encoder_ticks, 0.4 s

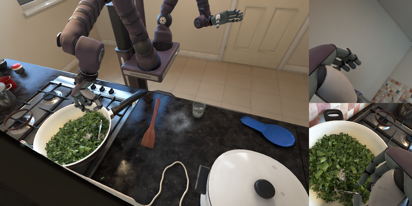R joints 51 -8 -35 96 149 -56 -81, 83 -732 1094, 31 -20 -93, -94 -23 -26, 9, tips 15 23 121, 16 59 123, 7 35 79, -9 32 69, -22 32 62. L joints 6 14 -9 141 135 82 -105, 509 67 1180, 46 -88 9, -79 -46 -41, 114, tips 15 24 137, 21 -109 141, 4 -109 141, -13 -110 136, -28 -111 118. Torso joints 526. Camera 508 -1010 1587, -30 60 -74, 92 38 -7
2625,1957,1649,3138,3749,1407,1126,9,15,23,121,16,59,123,7,35,79,-9,32,69,-22,32,62,2112,2202,1949,3655,3587,2983,850,114,15,24,137,21,-109,141,4,-109,141,-13,-110,136,-28,-111,118,526

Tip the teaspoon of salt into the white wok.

2625,1983,1611,3161,3764,1482,1016,3,17,27,122,17,57,123,7,35,80,-9,32,70,-22,32,63,2112,2202,1949,3655,3587,2983,850,114,15,24,137,21,-109,141,4,-109,141,-13,-110,136,-28,-111,118,526
